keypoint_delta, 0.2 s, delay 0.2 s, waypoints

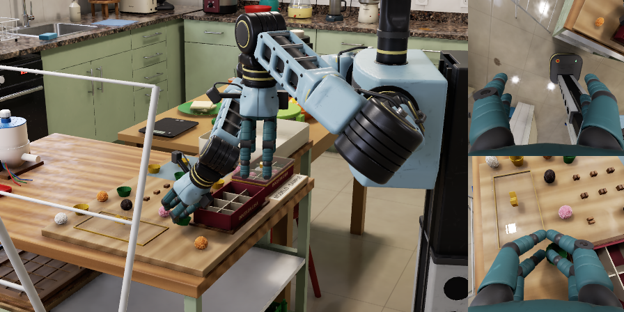R -136 639 1429, -48 77 41, 65 0 76, 0, tips 18 -6 131, 19 7 130, -19 7 131, -19 -8 131. L 45 395 1115, 0 100 0, 11 0 99, 112, tips 19 66 131, 19 -66 131, -19 -66 131, -19 66 131. Base. Camera 708, 0 33 94, 100 0 0

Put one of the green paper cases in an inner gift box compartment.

R549431580470496416454500424t500502499i500498499m500497499r500503499 L501500501499499500499499500 B501500501
